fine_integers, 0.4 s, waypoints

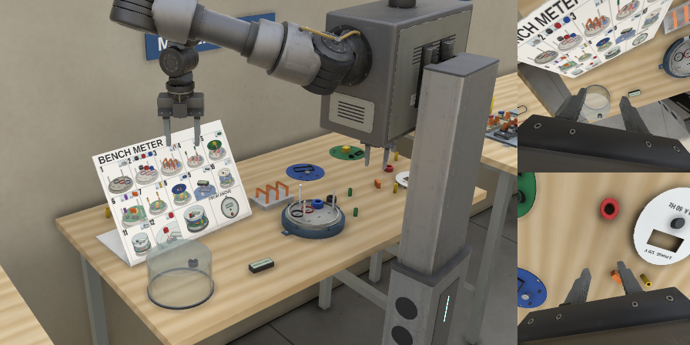R 290 -375 61, 0 0 -100, -94 -35 0, 48. L 431 340 318, 0 1 -100, -71 -71 0, 60. Base. Camera -636 1223 893, 61 -67 -43, -73 -68 1
28978,-37536,6095,-25820,17876,-15,4839,43057,33982,31785,-28982,12018,51,6000,0,0,0

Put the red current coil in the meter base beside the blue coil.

29151,-47403,5205,-25836,17837,-49,4839,43084,34012,31766,-28981,12017,56,6000,-1,0,-5
